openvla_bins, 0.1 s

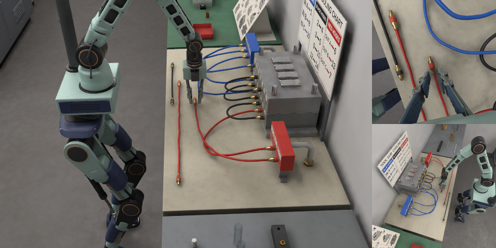R 40 -111 1861, 3 74 68, 100 -4 0, 24. Base. Camera 1095, -3 -79 -61

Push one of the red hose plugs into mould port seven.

128 132 131 128 128 128 45 128 128 128
